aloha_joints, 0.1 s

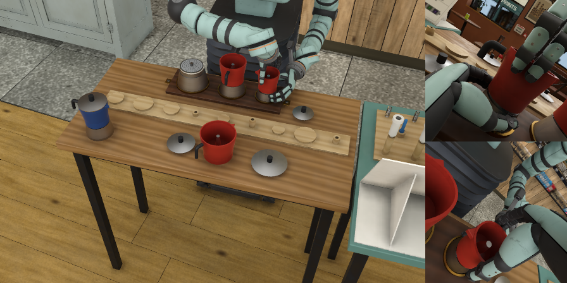R joints 86 4 -63 62 146 -116 -52, 377 129 906, 0 0 -100, -97 26 0, 75, tips 13 -5 104, 18 83 106, 3 83 106. L joints -25 4 -12 126 51 -21 41, 374 133 837, 54 -81 -20, -83 -56 0, 52, tips 13 -7 105, 18 -71 105, 4 -74 106. Torso joints 226. Base. Camera 1500 292 1788, -66 -20 -73, -28 96 -1
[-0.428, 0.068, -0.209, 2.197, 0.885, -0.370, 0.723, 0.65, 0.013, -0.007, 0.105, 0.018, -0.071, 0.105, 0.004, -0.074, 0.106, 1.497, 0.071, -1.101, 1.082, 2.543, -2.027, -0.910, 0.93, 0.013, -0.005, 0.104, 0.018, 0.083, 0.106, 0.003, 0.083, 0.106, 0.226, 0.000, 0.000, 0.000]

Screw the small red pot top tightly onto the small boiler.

[-0.428, 0.070, -0.209, 2.196, 0.886, -0.368, 0.722, 0.47, 0.014, -0.039, 0.098, 0.017, -0.051, 0.102, 0.005, -0.063, 0.104, 1.491, 0.068, -1.104, 1.080, 2.530, -2.023, -0.913, 0.94, 0.013, -0.005, 0.105, 0.018, 0.082, 0.106, 0.003, 0.083, 0.105, 0.226, 0.000, 0.000, 0.000]
